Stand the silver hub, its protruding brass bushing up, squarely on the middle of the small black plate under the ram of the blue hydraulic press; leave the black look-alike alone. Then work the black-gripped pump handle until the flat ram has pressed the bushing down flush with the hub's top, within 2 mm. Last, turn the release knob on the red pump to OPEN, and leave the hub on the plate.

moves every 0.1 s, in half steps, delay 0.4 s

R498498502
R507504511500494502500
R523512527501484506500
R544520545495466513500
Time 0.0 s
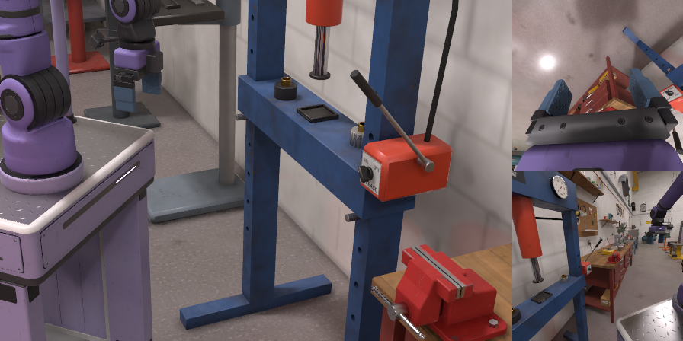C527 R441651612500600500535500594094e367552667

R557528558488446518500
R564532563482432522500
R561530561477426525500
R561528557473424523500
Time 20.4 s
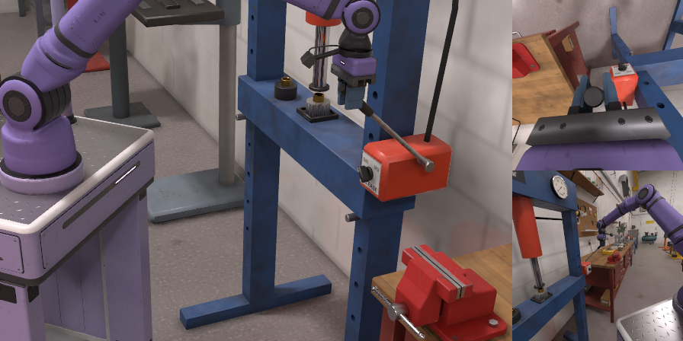C527 R547662636501600500459501591019e448579635

R475610495513500474500
R482592498510500483500
R492534503500500504500
R503476508491500525500
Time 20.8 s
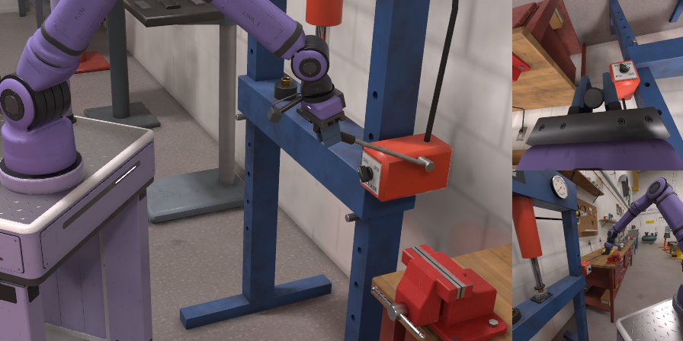C527 R538682632530594513459501591019e438575625

R514436513486500536500
R520424516484500538500
R528420519484500536500e529498555
R535424520486500534500
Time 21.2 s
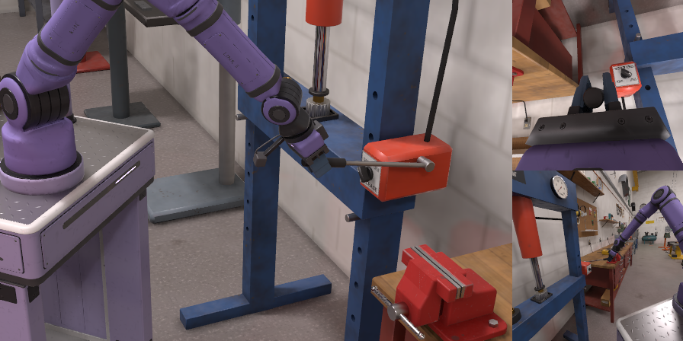C527 R535695630544588519459501591019e437580613

R541424521488500534500
R547428523488500532500
R547440523489500527500
R543450521493500523500
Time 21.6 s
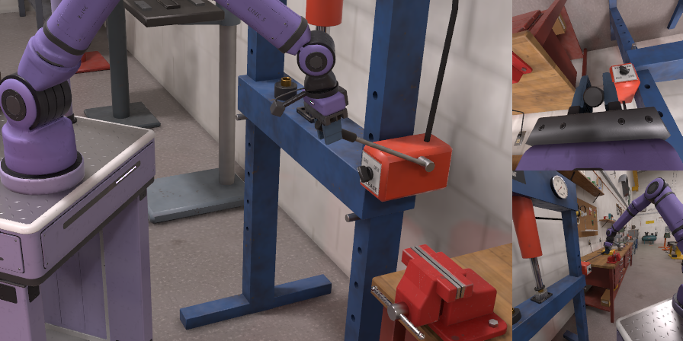C527 R540675633518598507459501591019e440575630

R524476513497500510500
hold
R500502502
hold
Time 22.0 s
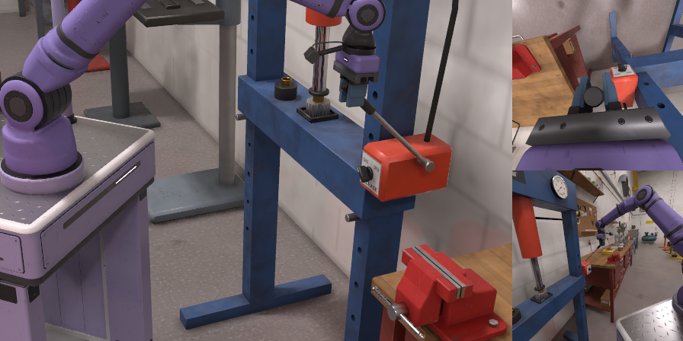C527 R550657638492600495459501591019e453583638

R496506500504500496500
R479530494509500487500
R456558485513500474500
R443582478516500466500
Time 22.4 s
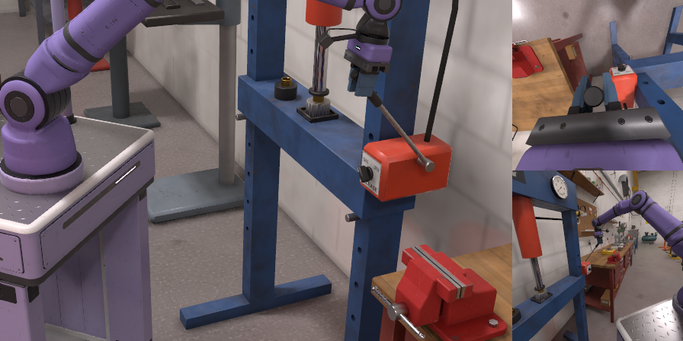C527 R553654639486599493459501591019e458587640

R443594478518500464500
R448604482518500466500
R452608485516500468500
R460616488517500470500
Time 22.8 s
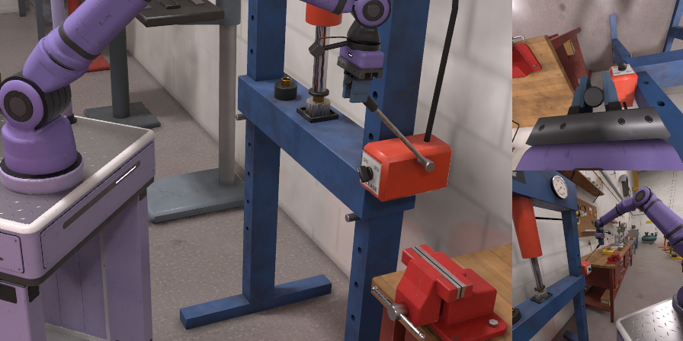C527 R549659637496600497459501591019e451582637

R467620492515500472500
R475614495513500474500
R484596498510500483500
R494536503500500504500
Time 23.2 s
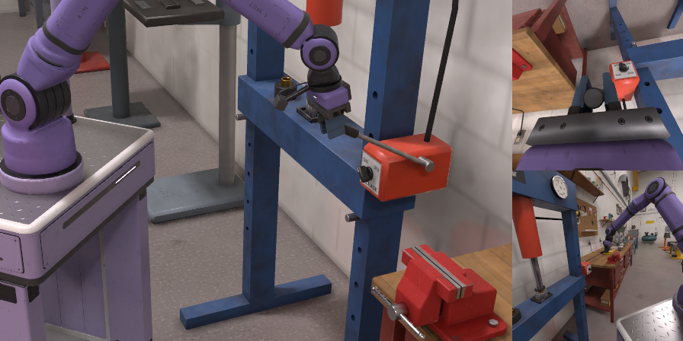C527 R540677632525596510459501591019e439575628

R503472508491500527500
R514432513486500536500
R520424516486500538500
R528418519484500538500
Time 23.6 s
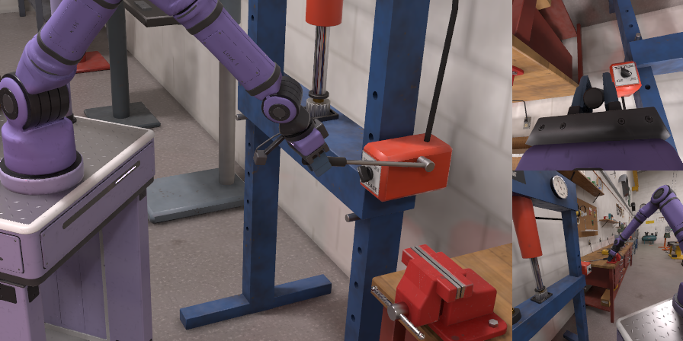C527 R535697630547586520459501591019e437582610

R535422520486500534500
R541426521488500532500
R547428523488500532500
R549434524489500529500
